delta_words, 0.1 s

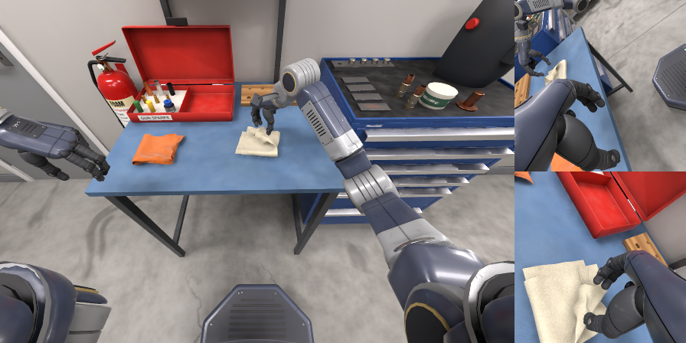R 21 415 516, 0 100 0, -56 0 83, 42, tips 15 18 125, 24 75 125, 7 76 125, -10 40 66, -22 39 59. L -391 338 254, 0 100 0, -100 0 -9, 65, tips 15 -7 124, 24 -86 125, 7 -87 125, -10 -41 66, -21 -39 59. Base. Head 0 52. Camera 1339, 0 79 61, 100 0 0

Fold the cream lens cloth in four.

R right 3 down 3 away 8 ccw 8t501500499i500500500m500500499l500500500 L right 0 close 1t500499501i500500500m500501501r500500500l500500500
